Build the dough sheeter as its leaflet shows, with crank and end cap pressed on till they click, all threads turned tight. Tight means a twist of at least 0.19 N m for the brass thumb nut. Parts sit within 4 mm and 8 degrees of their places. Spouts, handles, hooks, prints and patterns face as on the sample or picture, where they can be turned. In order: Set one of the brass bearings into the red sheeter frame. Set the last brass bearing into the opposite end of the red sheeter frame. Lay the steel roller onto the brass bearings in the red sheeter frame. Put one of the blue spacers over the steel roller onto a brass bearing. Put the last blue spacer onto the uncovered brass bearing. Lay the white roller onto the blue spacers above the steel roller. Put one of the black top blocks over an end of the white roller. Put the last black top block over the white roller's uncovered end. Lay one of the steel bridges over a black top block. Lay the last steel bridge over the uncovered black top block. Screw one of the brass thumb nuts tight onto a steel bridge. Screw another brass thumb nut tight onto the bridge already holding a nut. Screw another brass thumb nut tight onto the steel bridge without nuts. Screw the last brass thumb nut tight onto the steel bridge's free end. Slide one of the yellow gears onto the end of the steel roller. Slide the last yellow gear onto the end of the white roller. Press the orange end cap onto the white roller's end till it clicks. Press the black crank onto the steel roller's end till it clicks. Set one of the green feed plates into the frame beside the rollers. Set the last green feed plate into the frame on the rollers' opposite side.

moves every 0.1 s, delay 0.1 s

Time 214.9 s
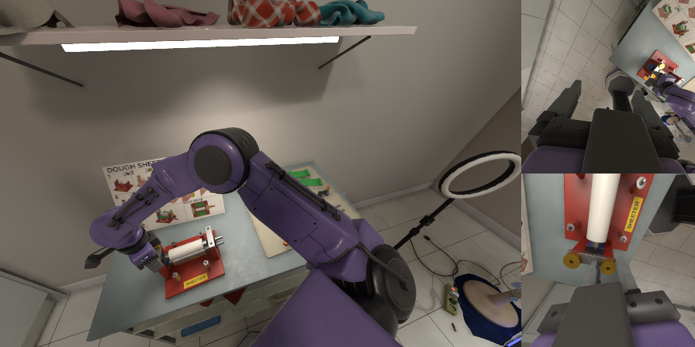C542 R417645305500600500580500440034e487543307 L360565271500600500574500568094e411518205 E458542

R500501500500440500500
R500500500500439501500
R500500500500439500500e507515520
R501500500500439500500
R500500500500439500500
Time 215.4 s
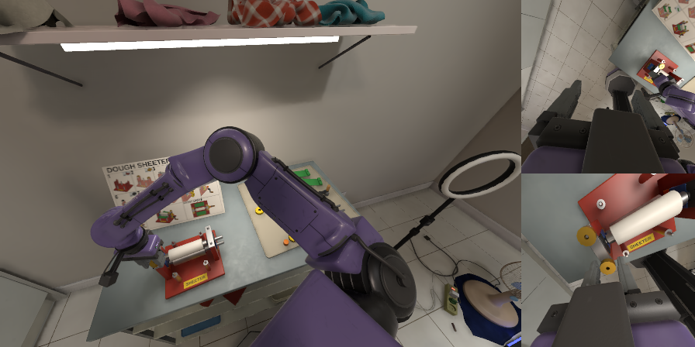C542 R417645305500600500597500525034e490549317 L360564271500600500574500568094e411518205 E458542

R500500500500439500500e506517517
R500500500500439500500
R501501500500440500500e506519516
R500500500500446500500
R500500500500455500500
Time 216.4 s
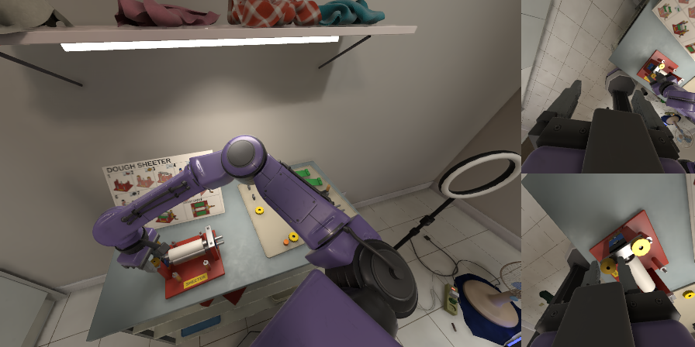C542 R417645305500600499506501600034e493558325 L360564271500600500574500568094e411518205 E458542

hold
hold
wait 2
R500500500500515500500e500498499
R500500500500531500500
R500500500500548500500e497487491
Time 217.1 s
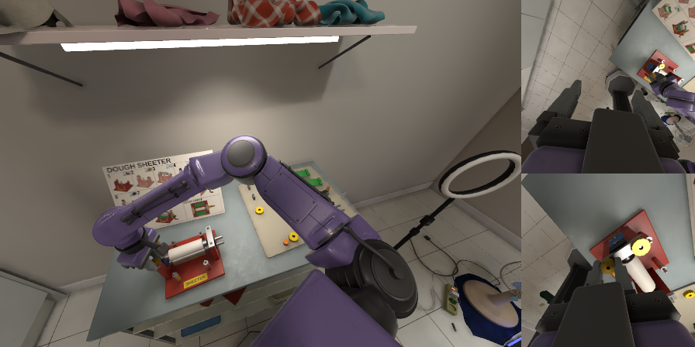C542 R417645305500600499514501599025e492558324 L360564271500600500574500568094e411518205 E458542

R500500500500558500500
R500500500500564500500e495482485
R500500500500566500500
R500500500500567500500e494483483
R500500500500565500500
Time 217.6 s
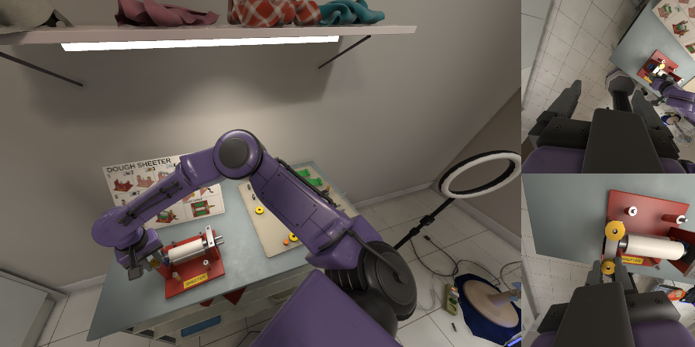C542 R417645305500600500586500550025e490550317 L360564271500600500574500568094e411518205 E458542

R500500500500559500500
R501500501500550500500e495489484
R501500501500533500500
hold
hold
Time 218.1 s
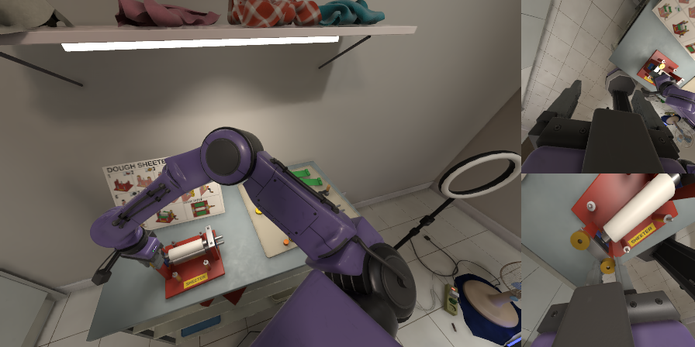C542 R417645305500600500598500482026e488546312 L360564271500600500574500568094e411518205 E458542

R501500501500503500500
hold
hold
R501500500500501500510
R501500501500501500508
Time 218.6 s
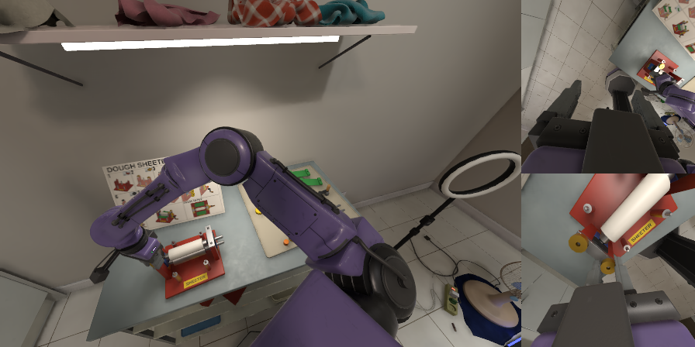C542 R417645305500600500598500478026e488545312 L360564271500600500574500568094e411518205 E458542

hold
R500499500
hold
hold
hold
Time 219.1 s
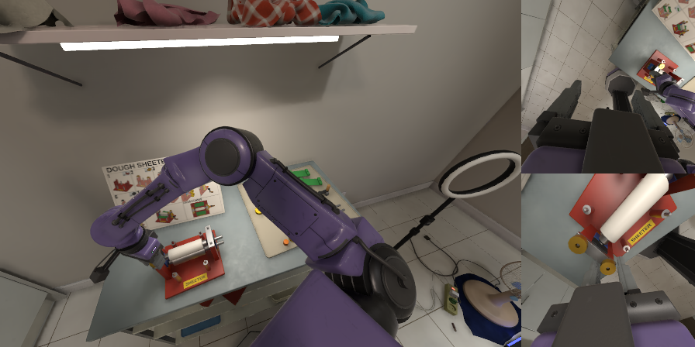C542 R417645305500600500597500477034e488545311 L360564271500600500574500568094e411518205 E458542

hold
R500495500
R501488500
R503478501
R507472502500499500500
R515476505500498500500
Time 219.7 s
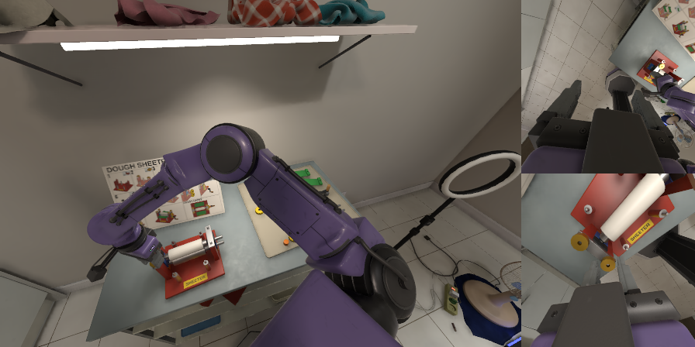C542 R417641305499600500597501477034e490543311 L360564271500600500574500568094e411518205 E458542

R524484509500496500500e522483512
R538494514500494499500e529484518
R548498520500491499500e537483523
R559500525500489499500e546483525
R565500530500488500500e553484526
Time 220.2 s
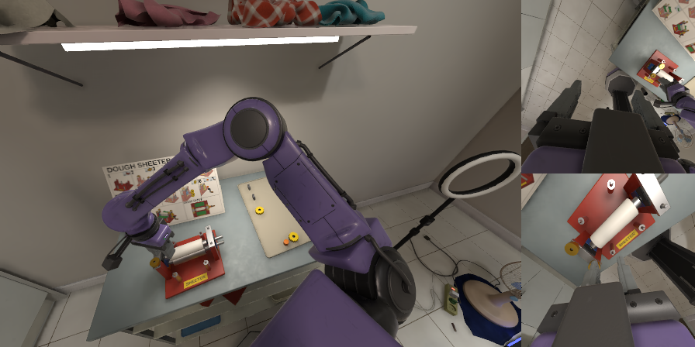C542 R429635309500600500599500484034e500535316 L360564271500600500574500568094e411518205 E458542

R567500535500487500500e559489527
R566501540500487499500e561495526
R562502545500486499500e561502525
R559503549500487499500e560508522
R556505553500487499500e559513520
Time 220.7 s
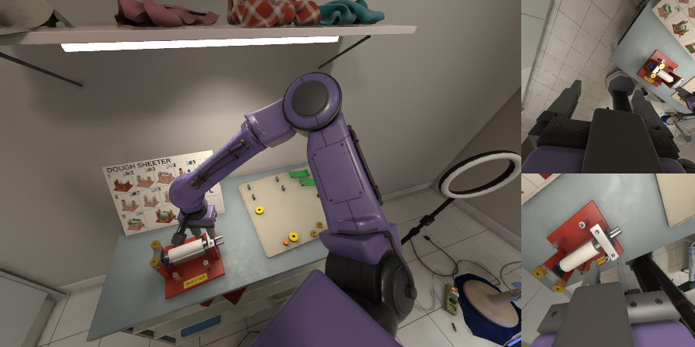C542 R457635325499600500600501503034e525531328 L360564271500600500574500568094e411518205 E458542

R555506554500488499500e558518517
R556508553500488499500e557520513
R559510550501489499500e558522508
R562511546501490499500e559524503
R565512542501491499500e560528498
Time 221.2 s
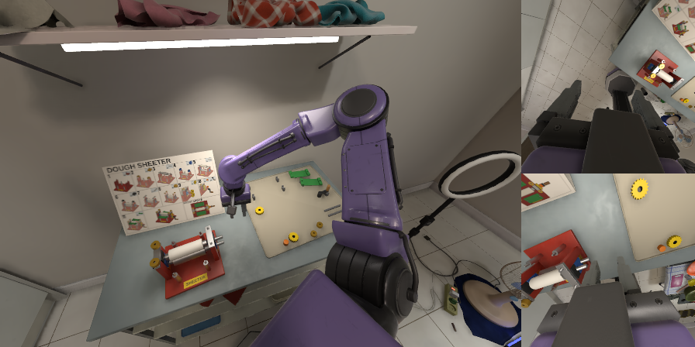C542 R484638349499600499597501523034e558541335 L360565271500600500574500568094e411518205 E458542

R568512537501491499500e562531492
R569513533501491498500e561534487
R566512525500491498500e552524482
R562512518500491498500e518481478
R563511513500491499500e483440474
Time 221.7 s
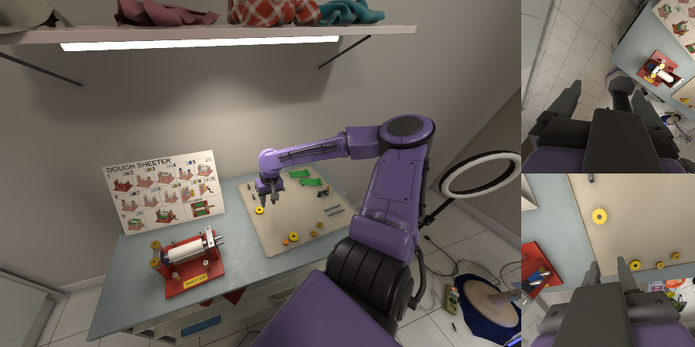C542 R512643363499600499593501537034e581551329 L360564271500600500574500568094e411518205 E458542

R570508511501491499500e463425473
R574506507501491499500e463440474
R575505500501490499500e471459479
R572507493501490499500e479473483
R565506487501490499500e485481487
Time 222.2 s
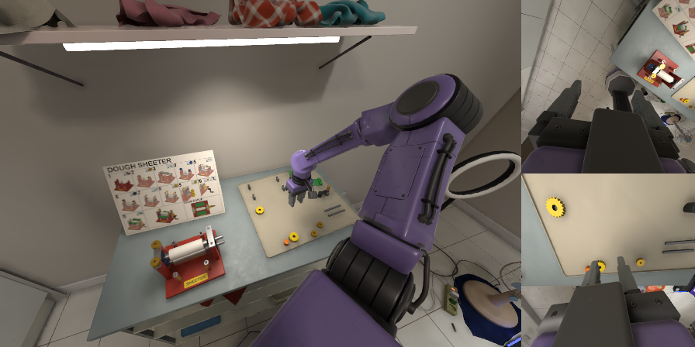C542 R540647366500600499588501548034e571529321 L360565271500600500574500568094e412518205 E458542

R555508484500491499518e491489492
R543509484500492499500e497495496
R532518486500494500500e499504506
R523531490500496500500e497514518
R516539493500497500500e494521526
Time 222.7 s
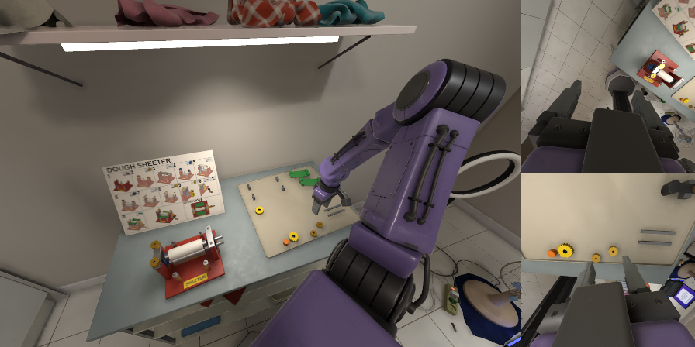C542 R564653360499600500581500559052e567526319 L360564271500600500574500568094e411518205 E458542

R509540497
R504531499
R501521499
R500511499
hold
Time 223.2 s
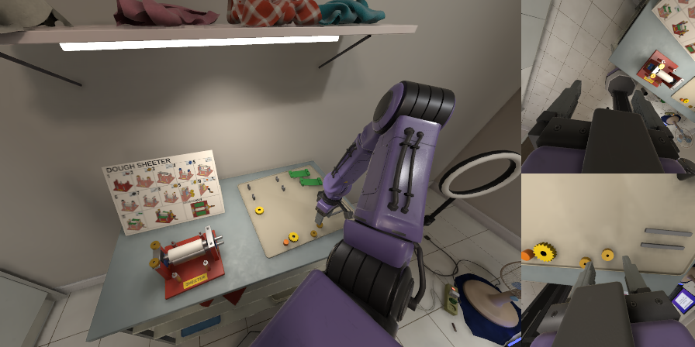C542 R567667358500600500579500561052e566534327 L360564271500600500574500568094e411518205 E458542

hold
hold
R499500500
hold
R500503499
R500508499
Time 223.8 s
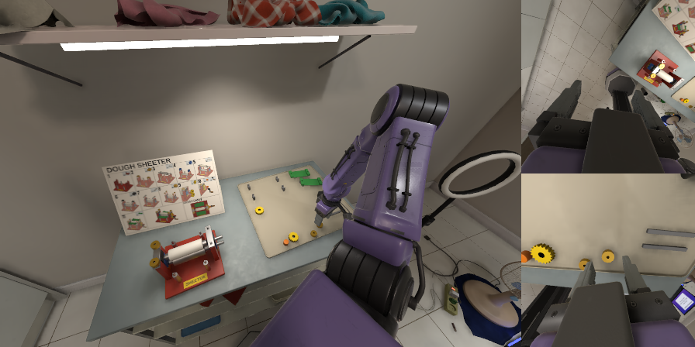C542 R567668358500600500579500561052e566534328 L360564271500600500574500568094e411518205 E458542

R500516500
R500523500
R500524500
R500519500
R500512500
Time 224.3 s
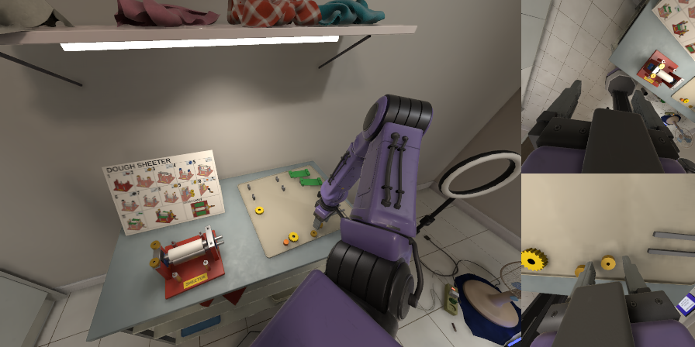C542 R567676358500600500579500561052e566541332 L360564271500600500574500568094e411518205 E458542

hold
hold
hold
hold
R500500500500500500460
R500500500500500500460
